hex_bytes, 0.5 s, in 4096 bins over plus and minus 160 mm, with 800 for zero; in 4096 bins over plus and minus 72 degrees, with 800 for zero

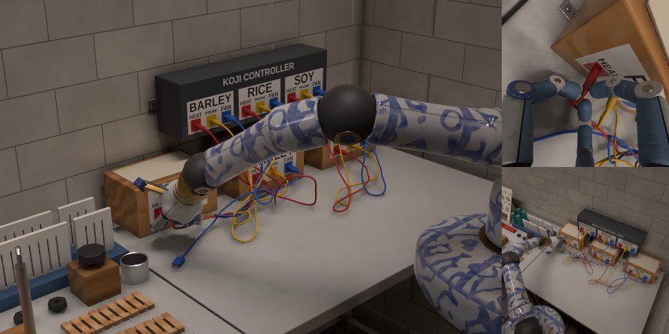R -185 702 1416, -36 68 64, 64 -33 70, 14, tips 0 -14 133, 12 7 133, -14 7 133. Base. Camera 1548, -1 38 92, 100 1 0

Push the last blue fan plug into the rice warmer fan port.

7077F64E592B80C6ECDC48007EC80081C8117FD7E78187FE800800800
